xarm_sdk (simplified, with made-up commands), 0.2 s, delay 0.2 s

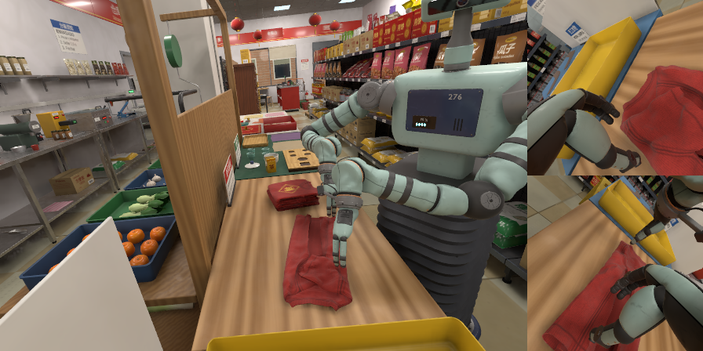R 363 -172 899, -1 -1 -100, 76 65 -1, 53, tips 13 6 105, 18 72 106, 4 72 105. L 525 -8 902, 0 0 -100, -84 -54 0, 52, tips 13 -7 105, 18 -72 105, 3 -72 106. Base. Camera 941 312 1333, -51 -77 -37, -81 58 -10
right.set_servo_cartesian([363.2, -171.5, 898.5, -179.3, -0.1, 130.4])
right.set_gripper_position(559)
right.move_thumb(12.6, 6.4, 104.7)
right.move_index(17.7, 71.9, 105.6)
right.move_middle(3.6, 72.2, 105.0)
left.set_servo_cartesian([525.4, -7.9, 901.6, 179.9, 0.4, -57.5])
left.set_gripper_position(552)
left.move_thumb(12.5, -6.8, 104.5)
left.move_index(18.0, -71.7, 105.3)
left.move_middle(3.2, -71.9, 105.6)
base.move(0.0, 0.0, 0.0)

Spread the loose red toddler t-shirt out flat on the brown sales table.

right.set_servo_cartesian([371.7, -188.9, 899.2, -179.4, 0.1, 130.7])
right.set_gripper_position(365)
right.move_thumb(12.6, 15.5, 104.7)
right.move_index(17.7, 64.8, 105.7)
right.move_middle(3.7, 64.9, 105.1)
left.set_servo_cartesian([506.5, -22.1, 901.4, 179.9, 0.4, -61.0])
left.set_gripper_position(448)
left.move_thumb(12.6, -11.9, 104.5)
left.move_index(18.0, -65.6, 105.3)
left.move_middle(3.2, -66.9, 105.1)
